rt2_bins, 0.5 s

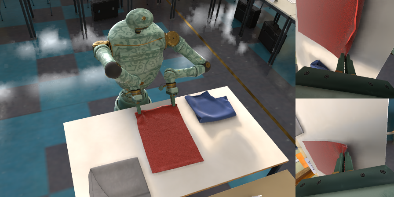R 387 -75 841, 56 1 -83, -83 0 -56, 4. L 384 174 838, 55 -1 -83, -83 0 -55, 4. Base. Camera 1530 -451 2150, -67 25 -70, 32 95 4

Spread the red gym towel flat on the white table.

0 128 128 128 128 129 128 210 128 128 128 128 128 128 210 128 128 128
